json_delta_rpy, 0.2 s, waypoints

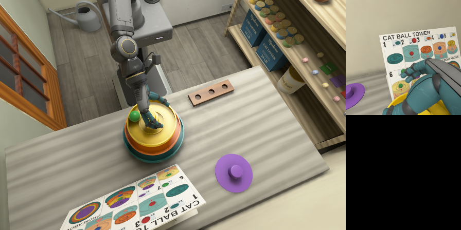R 657 -44 1038, 44 57 -70, 79 -62 0, 62, tips 13 2 105, 18 77 106, 3 77 105. Base. Camera 889 -119 1598, -36 17 -92, 37 93 3

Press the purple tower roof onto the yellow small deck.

{"arm": {"position": {"x": 10.9, "y": 13.1, "z": 4.5}, "rotation": {"roll": 0.6, "pitch": -0.7, "yaw": -0.5}, "thumb": {"thumb_x": 0.0, "thumb_y": 0.3, "thumb_z": 0.0}, "index": {"index_x": -0.1, "index_y": 0.3, "index_z": -0.1}, "middle": {"middle_x": -0.1, "middle_y": 0.9, "middle_z": 0.2}}}
